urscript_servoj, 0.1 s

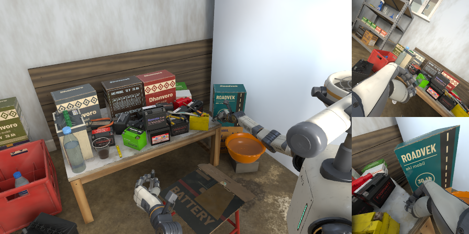R joints 19 54 25 43 26 -30 76, 429 -746 351, 79 -14 -59, -20 -98 -3, 0, tips 15 37 125, 17 51 125, 6 43 71, -10 40 63, -21 40 57. L joints 58 35 -69 89 36 -4 101, 568 -45 486, 12 -97 -21, -98 -7 -21, 10, tips 15 -35 124, 23 -60 125, 6 -59 125, -10 -43 56, -22 -42 51. Torso joints 10. Camera 300 516 1107, 25 -83 -51, -96 -27 -3
servoj([0.3298, 0.9388, 0.4403, 0.7502, 0.4577, -0.5302, 1.3297]) # right
rq_move(255) # right
set_thumb([0.015, 0.037, 0.125]) # right
set_index([0.017, 0.051, 0.125]) # right
set_middle([0.006, 0.043, 0.071]) # right
set_ring([-0.010, 0.040, 0.063]) # right
set_little([-0.021, 0.040, 0.057]) # right
servoj([1.0195, 0.6073, -1.2028, 1.5477, 0.6352, -0.0652, 1.7653]) # left
rq_move(228) # left
set_thumb([0.015, -0.035, 0.124]) # left
set_index([0.023, -0.060, 0.125]) # left
set_middle([0.006, -0.059, 0.125]) # left
set_ring([-0.010, -0.043, 0.056]) # left
set_little([-0.022, -0.042, 0.051]) # left
set_torso([0.010])

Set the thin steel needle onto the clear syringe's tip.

servoj([0.2289, 0.9546, 0.5114, 0.8802, 0.4640, -0.6149, 1.3660]) # right
rq_move(254) # right
set_thumb([0.016, 0.041, 0.124]) # right
set_middle([0.006, 0.043, 0.072]) # right
set_ring([-0.010, 0.040, 0.064]) # right
set_little([-0.021, 0.039, 0.058]) # right
rq_move(255) # left
set_thumb([0.017, -0.058, 0.114]) # left
set_index([0.022, -0.050, 0.121]) # left
set_middle([0.006, -0.045, 0.118]) # left
set_ring([-0.010, -0.043, 0.055]) # left
